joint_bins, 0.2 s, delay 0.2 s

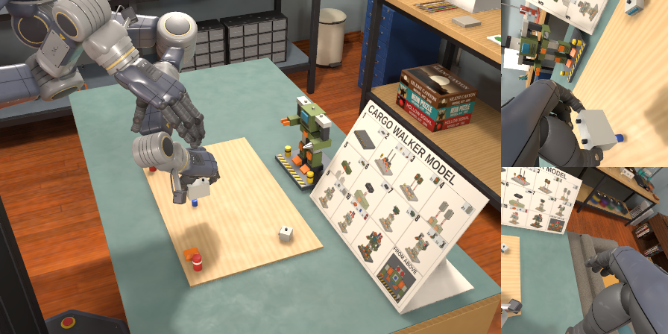R joints -66 83 50 102 -71 -97 -25, 483 -62 411, 0 0 -100, 100 0 0, 96, tips 15 -12 123, 21 106 124, 4 106 125, -13 107 122, -28 104 102. L joints 14 79 -116 86 56 -104 107, 442 170 110, -30 40 -87, -80 -61 0, 32, tips 15 -14 124, 15 -77 125, 6 -44 67, -10 -40 59, -21 -40 54. Torso joints 696. Base. Camera 827 -809 914, -20 78 -59, 97 25 -1

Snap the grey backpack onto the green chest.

128 127 128 129 128 128 128 255 128 128 128 128 128 128 128 128 128 128 128 128 128 128 128 158 144 128 140 108 161 84 45 128 128 128 128 128 128 128 128 127 128 128 128 128 128 127 129 128 128 128
